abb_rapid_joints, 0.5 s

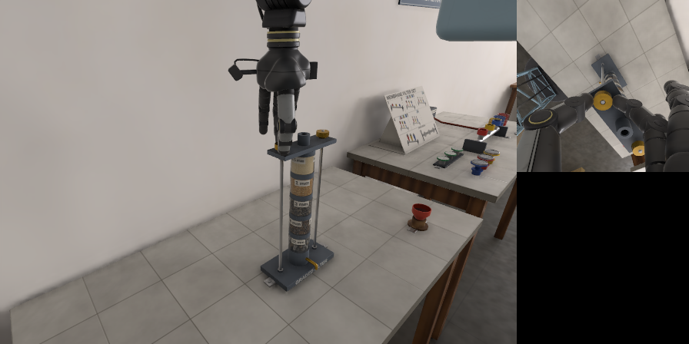R joints -48 65 -58 124 -96 -50 140, 582 9 375, 1 0 -100, 89 -45 0, 28, tips 0 -27 176, 30 99 175, 0 24 179, -30 95 176. Torso joints 891. Base. Camera 107 344 568, 79 -46 -42, -51 -86 -2
MoveAbsJ [-48.0,64.9,-57.8,123.7,-96.0,-50.3,140.2], vmax, fine, tool0;
g_MoveTo 27.7;
Set_thumb [0.0,-26.6,176.0];
Set_index [30.3,98.6,175.2];
Set_middle [0.0,24.4,178.8];
Set_ring [-30.3,94.6,176.0];
Set_torso [890.6];
Set_base [0.0,0.0,0.0];

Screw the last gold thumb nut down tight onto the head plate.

MoveAbsJ [-46.7,62.4,-56.1,123.6,-98.8,-48.3,92.7], vmax, fine, tool0;
g_MoveTo 39.3;
Set_thumb [0.0,-31.9,176.0];
Set_index [30.3,116.6,163.6];
Set_middle [0.0,29.9,178.0];
Set_ring [-30.3,118.1,162.6];
Set_torso [891.4];
